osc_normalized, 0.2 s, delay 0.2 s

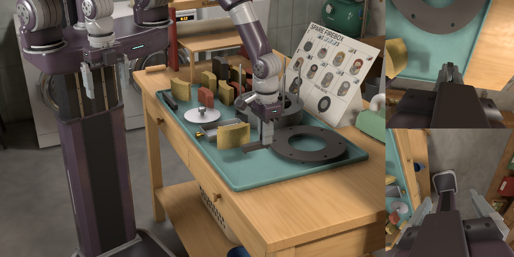R 327 -126 303, 0 0 -100, 0 -100 0, 94. L 548 252 111, 0 0 -100, 97 -26 0, 15. Base. Camera 1486 -644 792, -74 50 -45, 58 81 -4

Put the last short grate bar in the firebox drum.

[0.000, 0.000, 0.000, 0.000, 0.000, 0.000, -1.00, 0.002, 0.002, 0.002, 0.000, 0.000, 0.000, 1.00, 0.000, 0.000, 0.000]
